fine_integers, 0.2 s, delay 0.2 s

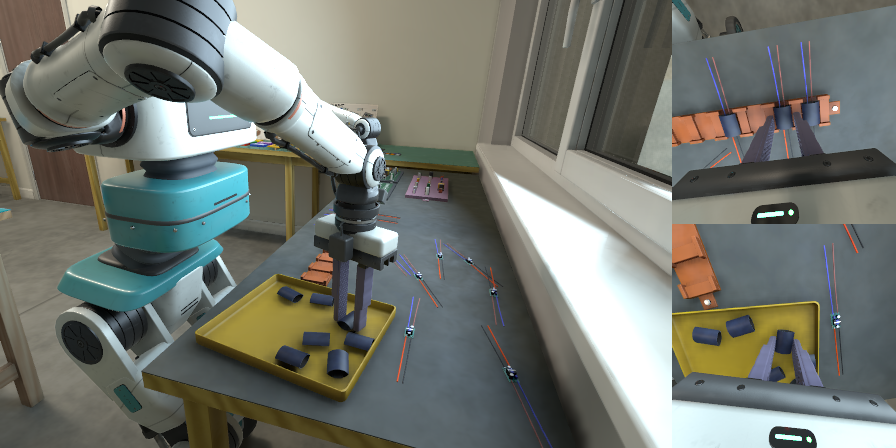R 428 -99 20, 0 0 -100, 93 -38 0, 30. L 323 452 23, 0 0 -100, 0 100 0, 36. Base. Camera 545 -613 378, -26 90 -34, 96 29 3
42755,-9895,2017,-26062,-17504,55,3036,32288,45186,2304,64,-31415,-71,3622,0,0,0

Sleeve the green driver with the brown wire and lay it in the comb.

42751,-9893,2371,-26056,-17509,53,2731,32289,45188,2609,58,-31412,-76,3622,0,-5,1
